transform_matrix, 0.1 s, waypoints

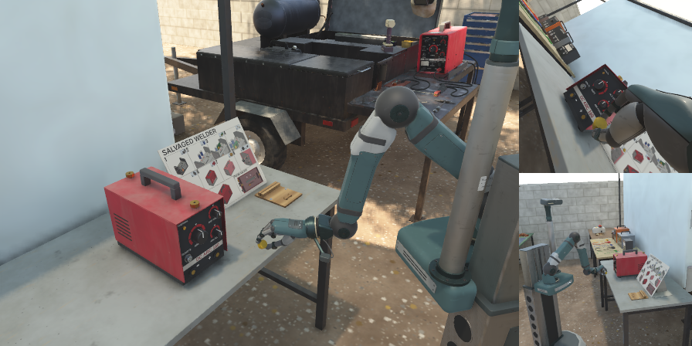R 260 539 98, 37 59 -72, 9 74 66, 11, tips 16 28 124, 16 63 125, 7 45 63. Base. Camera -672 731 816, 87 -17 -46, -20 -98 -2
matrix: -0.923 0.092 0.373 0.260 0.312 0.745 0.590 0.539 -0.224 0.661 -0.716 0.098; gripper: 0.011; thumb: 0.016 0.028 0.124; index: 0.016 0.063 0.125; middle: 0.007 0.045 0.063
base: 0.000 0.000 0.000

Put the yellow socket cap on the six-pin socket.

matrix: -0.913 -0.001 0.408 0.249 0.284 0.717 0.637 0.566 -0.293 0.697 -0.655 0.098; gripper: 0.000; thumb: 0.018 0.043 0.120; index: 0.018 0.047 0.120
